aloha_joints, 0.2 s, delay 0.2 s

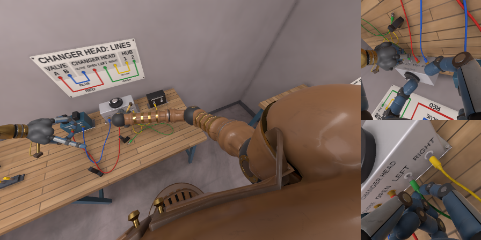R joints 12 52 -85 85 11 -78 -105, 795 103 47, 67 -1 -74, -74 0 -67, 0, tips 0 28 137, 10 0 178, 0 -24 93, -10 0 178. L joints 77 85 -100 104 111 -53 -49, 678 358 212, 26 -56 -79, -33 71 -62, 26, tips 0 23 163, 146 0 157, 0 -23 163, -146 0 158. Torso joints 393. Base. Camera 103 -28 807, 52 -26 -81, -44 -90 0
[1.345, 1.486, -1.748, 1.810, 1.934, -0.921, -0.855, 0.13, 0.000, 0.023, 0.163, 0.146, 0.000, 0.157, 0.000, -0.023, 0.163, -0.146, 0.000, 0.158, 0.216, 0.910, -1.487, 1.488, 0.195, -1.366, -1.827, 0.00, 0.000, 0.028, 0.137, 0.010, 0.000, 0.178, 0.000, -0.024, 0.093, -0.010, 0.000, 0.178, 0.393, 0.000, 0.000, 0.000]

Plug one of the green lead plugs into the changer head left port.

[1.345, 1.486, -1.748, 1.809, 1.934, -0.921, -0.855, 0.14, 0.000, 0.023, 0.163, 0.145, 0.000, 0.158, 0.000, -0.023, 0.163, -0.146, 0.000, 0.158, 0.219, 0.917, -1.482, 1.493, 0.203, -1.371, -1.833, 0.00, 0.000, 0.034, 0.124, -0.005, -0.001, 0.169, 0.000, -0.023, 0.104, 0.005, -0.001, 0.169, 0.393, 0.000, 0.000, 0.000]
